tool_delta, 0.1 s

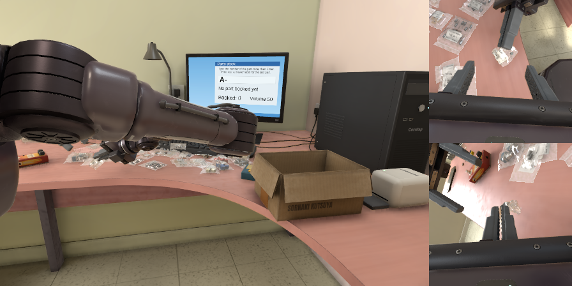R -390 263 771, -88 40 26, 47 74 48, 3. L -468 222 786, 75 66 -6, -7 0 -100, 76. Camera 321, 0 26 96, 100 -1 0

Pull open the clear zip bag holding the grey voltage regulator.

R498500499512501487503 L502500499500498500500
